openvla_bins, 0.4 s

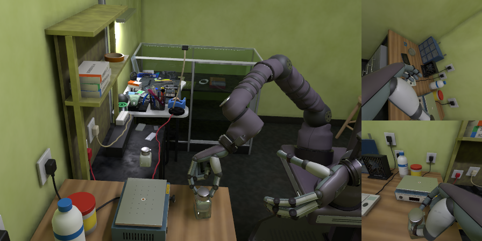R 64 214 964, -15 99 -7, -98 -14 17, 18, tips 15 15 140, 14 58 140, 7 37 66, -9 36 58, -23 36 52. L 219 128 731, -90 -11 43, 37 -72 59, 114, tips 15 24 137, 21 -109 141, 4 -109 141, -13 -110 136, -28 -111 118. Camera 1502, 4 -89 -46

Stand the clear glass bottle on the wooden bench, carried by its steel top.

127 132 130 128 128 128 7 128 128 128 128 128 128 128 128 128 128 128 128 128 128 128 128 128 128 128 128 128 255 128 128 128 128 128 128 128 128 128 128 128 128 128 128 128
